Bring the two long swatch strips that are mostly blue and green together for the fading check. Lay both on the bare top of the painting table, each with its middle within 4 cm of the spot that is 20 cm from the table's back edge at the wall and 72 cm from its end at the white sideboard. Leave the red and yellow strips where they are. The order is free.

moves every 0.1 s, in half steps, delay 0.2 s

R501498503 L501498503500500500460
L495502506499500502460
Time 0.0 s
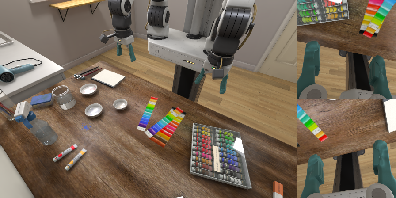C544 R474579400500600500422500563071e508487459 L552578346500600500422500563072e580486407

L485508515497502503460
L469518530496504505500
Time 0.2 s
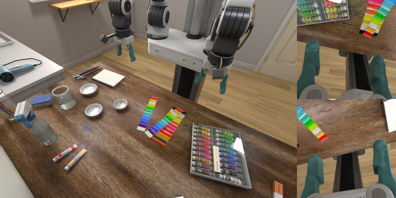C544 R474578400500600500422500563071e508487459 L552579346500600500422500563072e580486407

L453528542493504506460
L439538552492504507460
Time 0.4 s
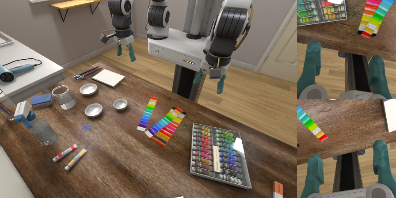C544 R475578400500600500422500563071e508487459 L549580348499600499423500564048e580486408

L432544559490506508471
L428548562489508510500
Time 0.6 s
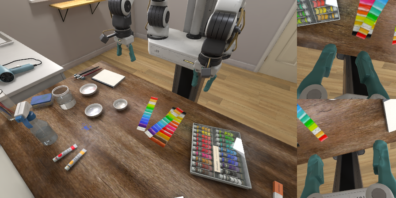C544 R474578400500600500422500563071e508487459 L543584353496600496424500565015e580486408

L427552564490508513500
L427554564490506513500
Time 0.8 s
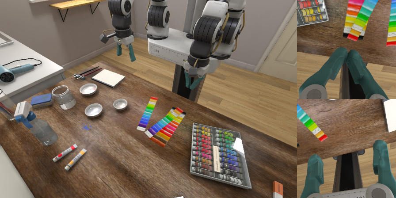C544 R474578400500600500422500563071e508487459 L538588357494600493425500566000e579486408

L427556564490506513500
L428558562489508510500
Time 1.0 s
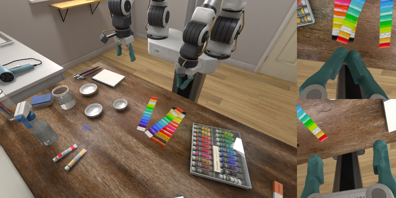C544 R474578400500600500422500563071e508487459 L530593363490599490426500568000e577486407

L429562560489508510500
L433566557490508513500
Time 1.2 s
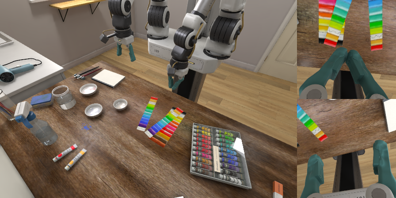C544 R474578400500600500422500563071e508487459 L523599369487598486428500569000e573487405

L438570555490506513500
L447570549491506511500
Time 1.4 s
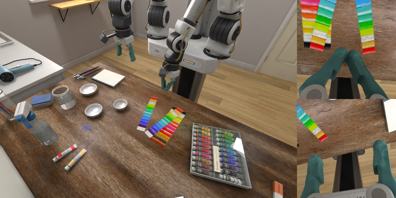C544 R474578400500600500422500563071e508487459 L516605375483597483430500571000e567489403

L459568538491506509500
L472556523492506507500
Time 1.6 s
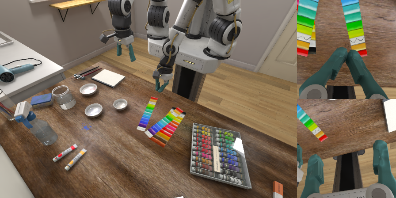C544 R474579400500600500422500563071e508487459 L509614381478596480432500573000e551495408

L484542510492504507500
L493526501
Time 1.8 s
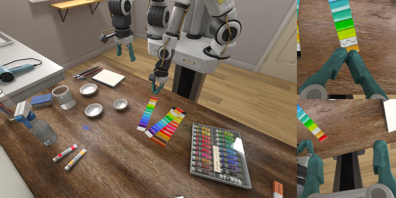C544 R474578400500600500422500563071e508487459 L506621384476595478433500574000e542500416

hold
hold
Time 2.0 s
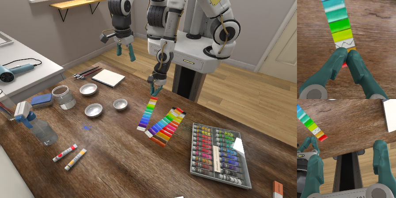C544 R474578400500600500422500563071e508487459 L505623385474594477434500575000e540502419

L502498501
hold
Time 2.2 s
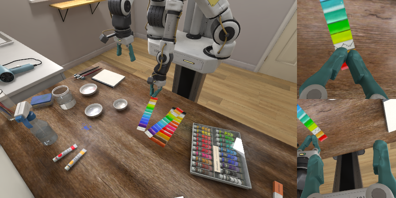C544 R474579400500600500422500563071e508487459 L505624384474594477434500575000e538504421

L501502503
L501518507
L501536512
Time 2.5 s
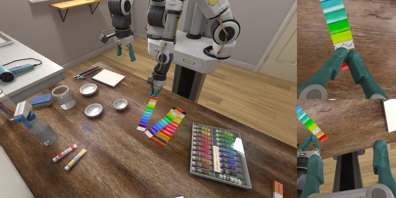C544 R474579400500600500422500563071e508487459 L505624385474594477434500575000e538504421

L501548513
L501546512
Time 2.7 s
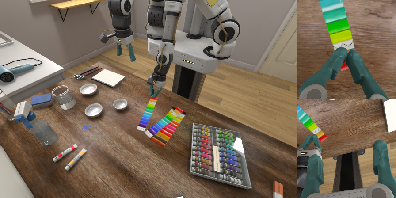C544 R474579400500600500422500563071e508487459 L505627385474594477433500575000e537505422

L501534507
L503520503
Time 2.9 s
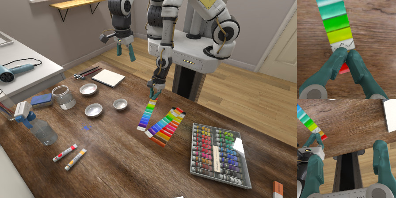C544 R474579400500600500422500563071e508487459 L504632386474594476433500575000e533509425

L501508503
L502504501
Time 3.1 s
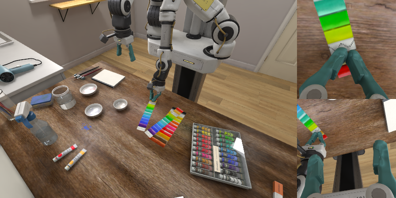C544 R474579400500600500422500563071e508487459 L504635387474594476433500575000e530513426

L502500501
hold
